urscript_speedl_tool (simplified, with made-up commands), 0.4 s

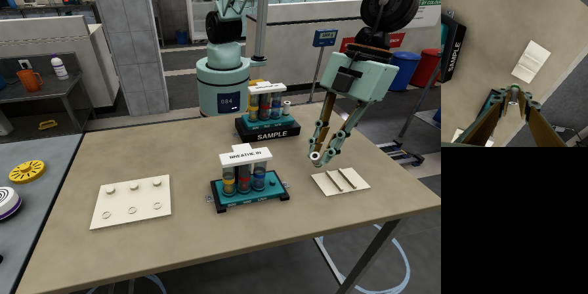R 257 397 475, -22 96 -16, 56 -1 -83, 22. Base. Camera 1369, -2 61 79, 100 2 0

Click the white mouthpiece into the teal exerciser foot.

speedl(in_tool([-0.124, -0.067, 0.055, 0.00, -0.71, -0.01]), a=5)
rq_move(234)
set_base([0.000, 0.000, 0.000])
